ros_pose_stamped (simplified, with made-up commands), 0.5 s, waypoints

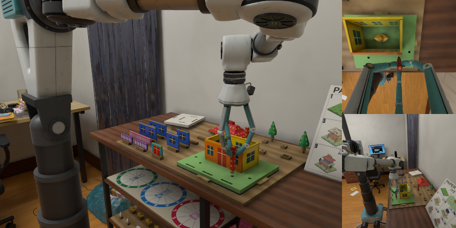R 409 -315 110, 0 0 -100, -49 -87 0, 11, tips 0 -10 199, 12 7 199, -10 6 199. Base. Camera -210 -776 432, 62 74 -26, 76 -65 -4
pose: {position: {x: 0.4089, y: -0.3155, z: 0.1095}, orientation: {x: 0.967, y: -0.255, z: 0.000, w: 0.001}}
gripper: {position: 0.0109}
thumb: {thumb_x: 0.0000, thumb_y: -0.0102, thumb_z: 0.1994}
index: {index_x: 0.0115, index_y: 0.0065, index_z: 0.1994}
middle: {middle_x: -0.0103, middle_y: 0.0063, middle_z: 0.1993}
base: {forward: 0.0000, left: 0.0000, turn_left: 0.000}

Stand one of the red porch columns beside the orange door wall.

pose: {position: {x: 0.4090, y: -0.3151, z: 0.1060}, orientation: {x: 0.967, y: -0.256, z: 0.000, w: 0.001}}
gripper: {position: 0.0000}
thumb: {thumb_x: 0.0000, thumb_y: -0.0037, thumb_z: 0.1973}
index: {index_x: 0.0023, index_y: 0.0013, index_z: 0.1962}
middle: {middle_x: -0.0024, middle_y: 0.0020, middle_z: 0.1963}
base: {forward: 0.0001, left: 0.0000, turn_left: 0.000}
